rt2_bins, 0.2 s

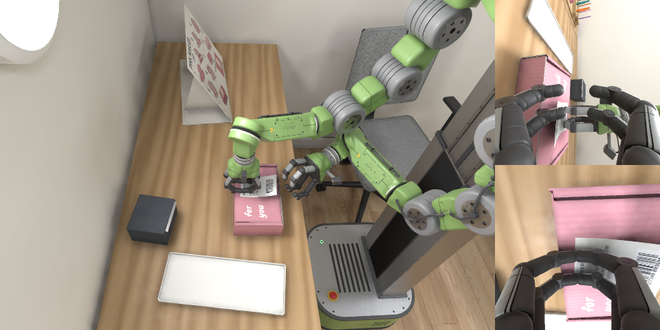R 554 -31 63, 0 0 -100, -100 4 0, 0, tips 18 -6 129, 18 3 129, -18 5 129, -18 -5 129. L 427 21 134, 83 52 -22, 26 -2 96, 33, tips 18 23 131, 18 -26 131, -18 -24 130, -18 22 131. Base. Camera 619 592 976, -8 -61 -79, -100 6 5

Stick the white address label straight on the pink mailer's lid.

0 128 128 128 128 128 128 255 128 128 128 128 128 128 128 127 128 128 128 128 123 160 131 128 134 128 191 128 128 128 128 129 128 128 129 129 128 128 128 128 128 128
